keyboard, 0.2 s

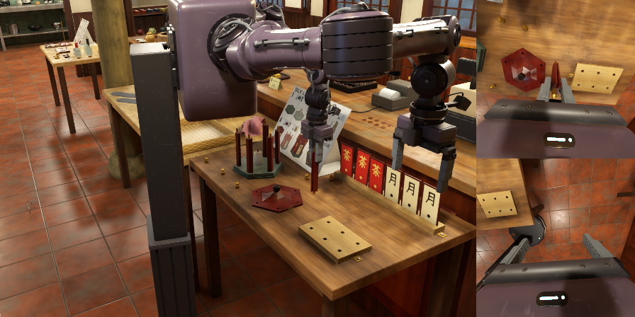R 363 428 833, 0 100 0, 45 0 -89, 110. L 239 622 1366, 0 100 0, 50 0 -87, 19. Base. Camera 826, -1 41 91, 100 4 0

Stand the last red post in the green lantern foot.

L> a30 r4 w36 q1 x10
